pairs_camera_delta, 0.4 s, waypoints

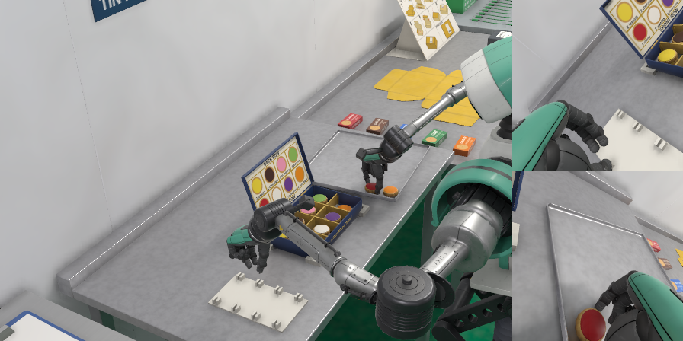R 338 42 2011, 7 86 51, -36 -45 82, 26, tips 15 18 124, 15 74 125, 6 44 71, -10 40 64, -21 39 57. L -1 210 1549, 7 86 51, 60 37 -71, 14, tips 15 -32 124, 23 -62 126, 7 -61 125, -10 -40 66, -21 -39 59. Base. Camera 1089, -7 -86 -50

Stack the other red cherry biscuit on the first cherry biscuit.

R: position x=-2 y=-9 z=-7 rotation rx=+0.1 ry=+0.0 rz=+0.0 grip=-15 thumb thumb_x=+0 thumb_y=+6 thumb_z=-1 index index_x=+1 index_y=-5 index_z=+0 middle middle_x=+0 middle_y=+0 middle_z=-4 ring ring_x=+0 ring_y=+1 ring_z=-3 little little_x=+1 little_y=+1 little_z=-3 | L: position x=+0 y=+0 z=+0 grip=-1 thumb thumb_x=+0 thumb_y=+0 thumb_z=+0 index index_x=+0 index_y=+0 index_z=+0 middle middle_x=+0 middle_y=+0 middle_z=+0 ring ring_x=+0 ring_y=+0 ring_z=+0 little little_x=+0 little_y=+0 little_z=+0 | base forward=+0 left=+0 turn_left=+0.0
